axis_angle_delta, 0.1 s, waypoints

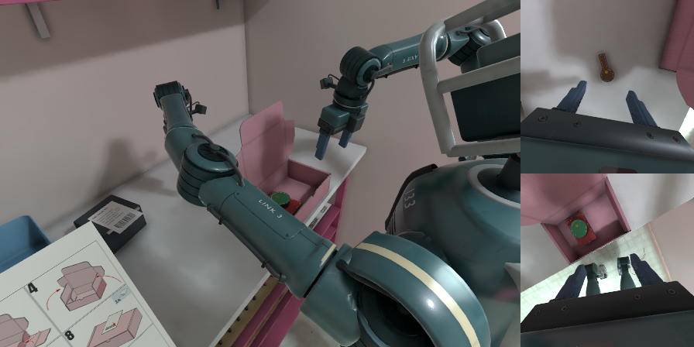R 378 -77 990, 18 0 -98, 0 -100 0, 80. L 644 183 914, 2 -11 -99, -99 -14 -1, 72. Base. Camera 1 439 1359, 64 -49 -58, -62 -78 -2

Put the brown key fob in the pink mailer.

right position: -0.1 0.0 0.0; rotation: -0.69 0.11 0.72 0.5
left position: 0.0 0.0 0.0; rotation: 0.08 -0.47 -0.88 0.4
base: -0.1 0.0 0.0
